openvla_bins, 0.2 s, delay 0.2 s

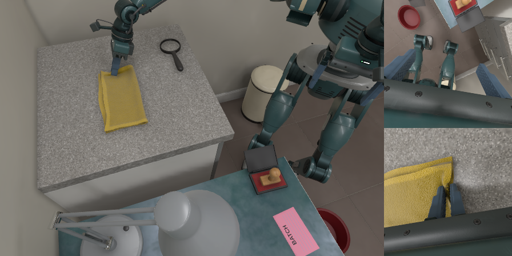R -278 -205 880, -36 76 54, -29 -64 71, 10. L 349 -88 586, -3 55 83, -90 -38 22, 110. Camera 1516, 3 -55 -83

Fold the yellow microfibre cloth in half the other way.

129 128 127 127 129 127 19 128 128 128 128 128 128 255
